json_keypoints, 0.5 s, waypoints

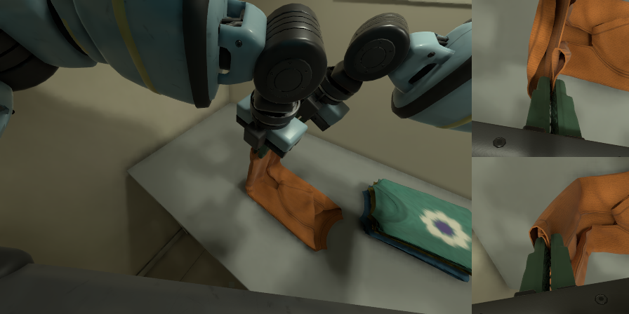R 551 -97 996, 24 34 -91, -57 -71 -41, 4. L 458 -23 996, 25 2 -97, -62 -76 -18, 4. Base. Head 6 49. Camera 210 8 1254, 66 7 -75, 10 -99 0
{"right": {"points": [522.0, -137.6, 1105.2, 557.5, -88.8, 1000.8, 543.8, -105.9, 990.9]}, "left": {"points": [428.0, -25.4, 1111.9, 451.0, -31.9, 993.7, 465.8, -13.7, 998.0]}, "base": [0.0, 0.0, 0.000], "head": [0.100, 0.851]}

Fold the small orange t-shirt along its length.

{"right": {"points": [537.6, -68.1, 1104.9, 568.5, -15.0, 1001.0, 555.2, -34.8, 990.2]}, "left": {"points": [432.8, 35.7, 1112.8, 455.8, 30.1, 994.4, 470.2, 51.4, 999.1]}, "base": [-6.8, -20.0, -0.085]}
